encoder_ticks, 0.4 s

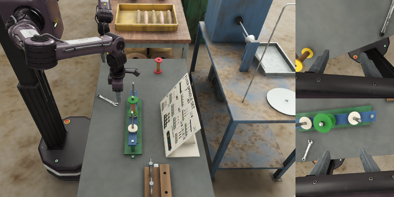R joints 114 59 -124 108 -74 8 -43, 452 -302 311, 0 0 -100, -1 -100 0, 62. L joints 97 36 -127 122 -59 -12 -38, 340 146 199, 0 1 -100, -48 -88 0, 66. Torso joints 873. Base. Camera 551 -1121 1124, 3 70 -72, 100 -2 2
3345,2716,638,3277,1209,2135,1563,62,3152,2462,602,3437,1379,1912,1612,66,873,0,0,2048

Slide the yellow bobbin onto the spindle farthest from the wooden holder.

3344,2717,638,3278,1210,2133,1563,62,3082,2638,626,3430,1368,1856,1436,68,874,0,0,2048
